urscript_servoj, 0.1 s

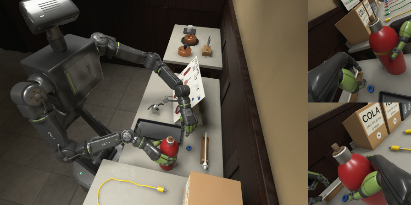R joints 17 10 -39 94 -31 -45 126, 579 -24 143, 65 64 -42, 71 -71 1, 89, tips 15 -3 125, 20 105 123, 4 99 127, -13 101 123, -28 105 101. L joints 61 33 -67 72 84 -40 -20, 618 98 157, 11 -21 -97, -67 70 -23, 14, tips 15 -26 124, 15 -67 126, 6 -43 74, -10 -40 66, -21 -39 60. Torso joints 455. Base. Camera 695 -473 966, -29 63 -72, 91 42 1
servoj([0.2885, 0.1708, -0.6766, 1.6356, -0.5465, -0.7796, 2.2002]) # right
rq_move(17) # right
set_thumb([0.015, -0.003, 0.125]) # right
set_index([0.020, 0.105, 0.123]) # right
set_middle([0.004, 0.099, 0.127]) # right
set_ring([-0.013, 0.101, 0.123]) # right
set_little([-0.028, 0.105, 0.101]) # right
servoj([1.0583, 0.5688, -1.1738, 1.2543, 1.4615, -0.6986, -0.3441]) # left
rq_move(218) # left
set_thumb([0.015, -0.026, 0.124]) # left
set_index([0.015, -0.067, 0.126]) # left
set_middle([0.006, -0.043, 0.074]) # left
set_ring([-0.010, -0.040, 0.066]) # left
set_little([-0.021, -0.039, 0.060]) # left
set_torso([0.455])
set_base([0.000, 0.000, 0.0000])

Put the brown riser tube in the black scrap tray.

servoj([0.2907, 0.1712, -0.6766, 1.6357, -0.5383, -0.7840, 2.1964]) # right
rq_move(58) # right
set_thumb([0.014, 0.028, 0.126]) # right
set_index([0.021, 0.098, 0.125]) # right
set_middle([0.003, 0.079, 0.126]) # right
set_ring([-0.013, 0.090, 0.124]) # right
servoj([1.0587, 0.6022, -1.1474, 1.3170, 1.4635, -0.7069, -0.1965]) # left
rq_move(217) # left
set_middle([0.006, -0.043, 0.075]) # left
set_base([0.000, 0.000, -0.0001])
